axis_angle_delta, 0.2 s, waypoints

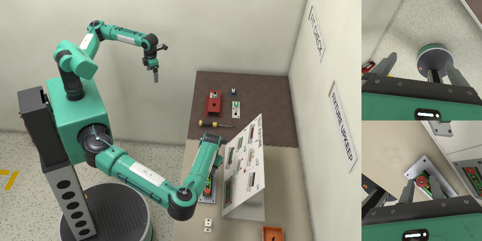R 544 -319 63, -1 0 -100, 49 -87 -1, 35. L 485 291 229, 0 0 -100, 0 -100 0, 110. Base. Camera 41 -1209 1437, 26 65 -71, 92 -39 -2

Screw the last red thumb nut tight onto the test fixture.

right position: 0.0 0.1 -0.1; rotation: 0.11 -0.01 0.99 0.3; gripper: 1.3
left position: 0.0 0.0 -0.1
base: 0.0 0.0 0.1
